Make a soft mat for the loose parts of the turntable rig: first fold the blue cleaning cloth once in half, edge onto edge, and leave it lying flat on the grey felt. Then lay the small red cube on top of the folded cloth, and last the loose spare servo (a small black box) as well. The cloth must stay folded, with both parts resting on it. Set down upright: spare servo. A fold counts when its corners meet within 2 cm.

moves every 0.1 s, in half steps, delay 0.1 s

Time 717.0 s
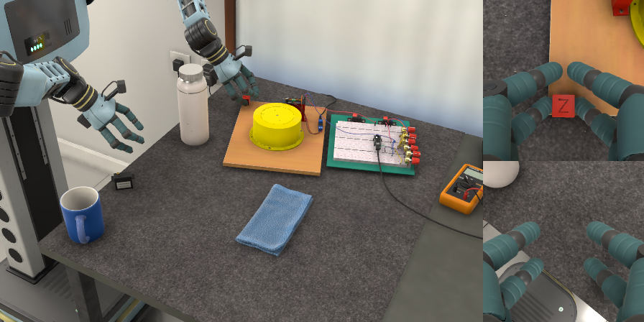C537 R438692533562578511517500402038t519473631i519527631m481527631r481473631e399615459 L507707606560580491485500401000t519508628i519494627m481484631r481516631e447626672

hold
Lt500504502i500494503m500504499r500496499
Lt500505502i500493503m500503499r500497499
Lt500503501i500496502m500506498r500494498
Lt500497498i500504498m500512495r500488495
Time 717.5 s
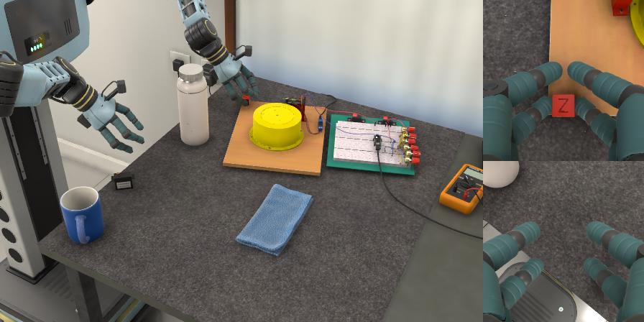C537 R438692533562578511517500402038t519473631i519527631m481527631r481473631e399615459 L507707606560580491485500401006t519512630i519490629m481484631r481516631e447626672

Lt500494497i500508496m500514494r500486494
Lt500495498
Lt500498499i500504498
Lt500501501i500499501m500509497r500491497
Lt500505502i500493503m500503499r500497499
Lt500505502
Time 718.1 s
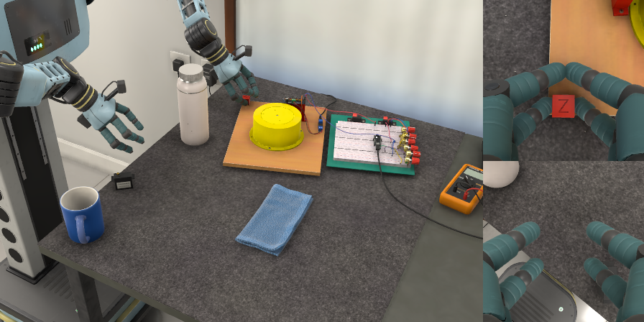C537 R438692533562578511517500402038t519473631i519527631m481527631r481473631e399615459 L507707606560580491485500401000t519509628i519494627m481484631r481516630e447626672

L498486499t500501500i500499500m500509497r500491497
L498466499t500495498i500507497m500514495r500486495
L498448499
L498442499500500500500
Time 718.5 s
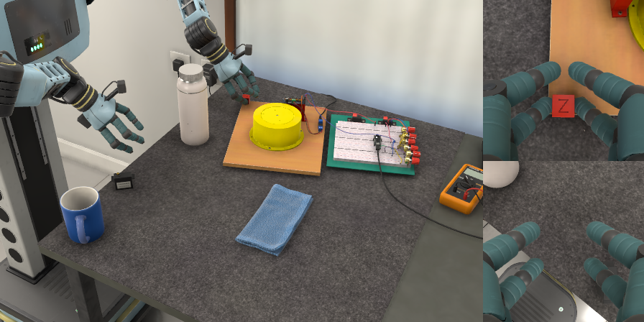C537 R438692533562578511517500402038t519473631i519527631m481527631r481473631e399615459 L507704605560580491485500401000t519509628i519493628m481484631r481516630e445626673

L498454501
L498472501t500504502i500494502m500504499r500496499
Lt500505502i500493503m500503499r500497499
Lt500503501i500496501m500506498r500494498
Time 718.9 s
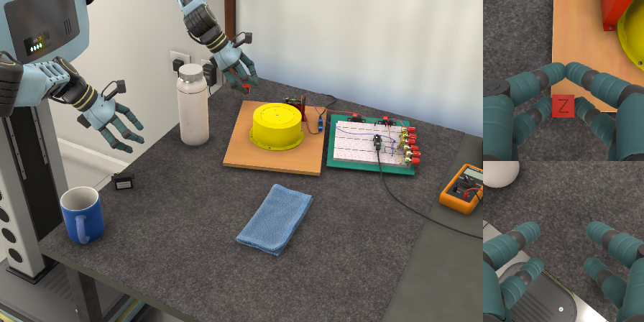C537 R438692533562578511517500402038t519473631i519527631m481527631r481473631e399615459 L507697606559580491485500401001t519510629i519493628m481484631r481516631e443626675

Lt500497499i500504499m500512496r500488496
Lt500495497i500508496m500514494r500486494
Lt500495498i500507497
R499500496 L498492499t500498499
